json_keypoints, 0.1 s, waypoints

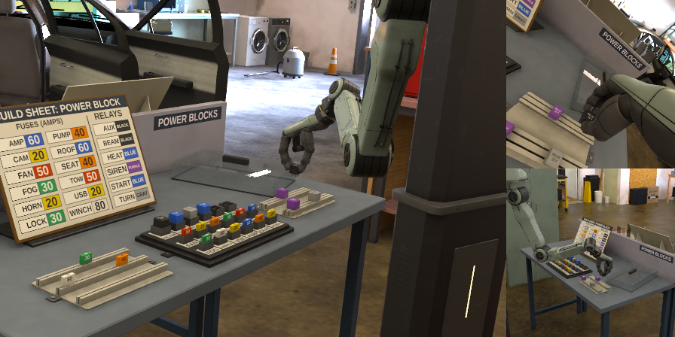R 605 -189 97, 1 0 -100, 94 33 1, 21, tips 19 35 148, 31 75 150, 8 75 149, -13 49 72. Base. Camera -966 1119 613, 78 -57 -25, -57 -82 8
{"arm": {"points": [604.7, -188.7, 217.3, 586.1, -195.5, 97.2, 624.6, -181.9, 97.4], "thumb": [19.3, 35.3, 148.2], "index": [31.3, 75.0, 150.0], "middle": [7.9, 75.4, 149.3], "ring": [-13.4, 49.1, 72.3]}, "base": [0.0, 0.0, 0.000]}

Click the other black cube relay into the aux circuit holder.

{"arm": {"points": [585.1, -113.7, 217.3, 572.5, -117.7, 97.2, 597.8, -108.8, 97.3], "thumb": [23.4, 66.1, 136.8], "index": [28.6, 58.5, 144.2], "middle": [7.1, 60.8, 142.8], "ring": [-13.4, 50.1, 69.3]}, "base": [0.4, 0.0, 0.001]}
